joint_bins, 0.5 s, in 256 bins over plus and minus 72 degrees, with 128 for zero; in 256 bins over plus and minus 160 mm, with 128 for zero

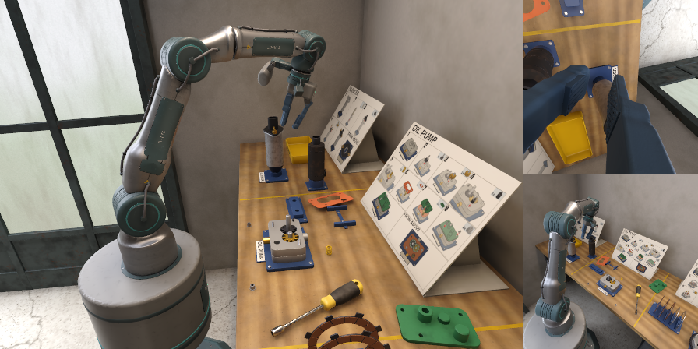R joints -17 22 74 14 96 -43, 505 208 260, -28 16 -95, -82 47 32, 25. Torso joints 32. Base. Camera 236 -830 569, 15 90 -42, 98 -20 -7

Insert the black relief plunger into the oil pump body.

120 163 83 131 136 138 71 128 128 128 128
